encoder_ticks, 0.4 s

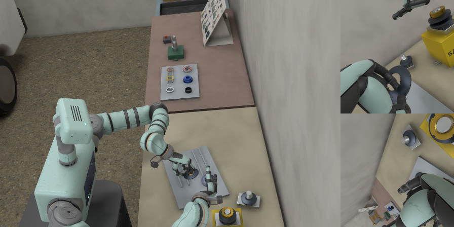R joints 75 56 -40 88 140 -57 140, 605 -64 268, 11 93 35, 25 31 -92, 53, tips 12 -5 104, 12 84 105, 6 37 62. L joints 85 43 -50 121 90 -123 133, 500 30 144, 13 -20 -97, -99 -7 -11, 4, tips 15 -26 91, 16 -49 91, 5 -37 55. Torso joints 196. Base. Camera 631 -979 1383, -11 74 -66, 99 5 -12
2901,2690,1596,3048,3640,1404,3641,53,12,-5,104,12,84,105,6,37,62,3010,2537,1477,3428,3075,645,3566,4,15,-26,91,16,-49,91,5,-37,55,196,0,0,2048

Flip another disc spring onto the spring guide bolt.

2869,2670,1624,3055,3668,1443,3634,53,12,-5,104,13,84,105,6,37,61,2940,2526,1582,3436,2912,798,3514,0,15,-29,89,16,-46,90,5,-37,56,196,0,0,2048
